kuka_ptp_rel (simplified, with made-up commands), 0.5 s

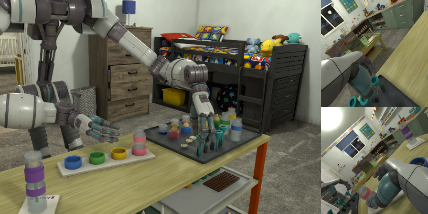R joints 40 46 -72 119 130 58 -5, 581 -44 104, 64 73 -24, 75 -66 0, 72, tips 21 12 153, 30 104 155, 6 104 154. L joints 62 35 -43 86 47 -62 6, 825 189 102, -1 0 -100, -90 44 1, 51, tips 21 -22 153, 30 -93 155, 6 -94 154. Torso joints 501. Base. Camera 1442 -705 509, -66 70 -27, 72 69 4

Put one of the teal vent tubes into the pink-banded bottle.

L: PTP_REL {A1 0.01, A2 -0.03, A3 -0.01, A4 -0.07, A5 0.01, A6 0.02, A7 -0.04}
L: GRIP(40.5)
L: SET_thumb({thumb_x 0.2, thumb_y -4.8, thumb_z 0.0})
L: SET_index({index_x 0.0, index_y 6.8, index_z 0.0})
L: SET_middle({middle_x 0.1, middle_y 6.4, middle_z -0.1})
